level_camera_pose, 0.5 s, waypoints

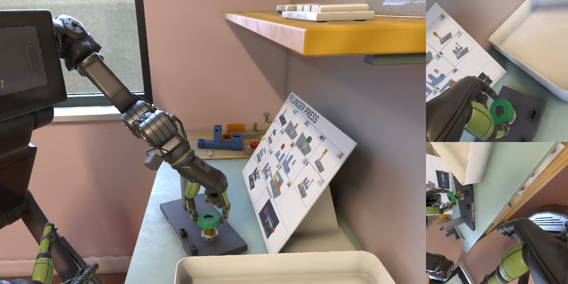R -270 402 497, 6 -17 98, 44 89 13, 96, tips 15 -12 123, 21 106 124, 4 106 125, -13 107 122, -28 104 102. L -20 429 633, -1 100 0, -99 -1 15, 29, tips 16 -17 124, 16 -75 125, 7 -45 62, -10 -43 56, -22 -42 50. Base. Camera 504, -1 37 93, 100 3 0
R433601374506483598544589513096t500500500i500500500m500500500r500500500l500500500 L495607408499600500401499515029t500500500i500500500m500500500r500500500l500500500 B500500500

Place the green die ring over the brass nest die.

L495607409499600500401499515013t501478496i502522495
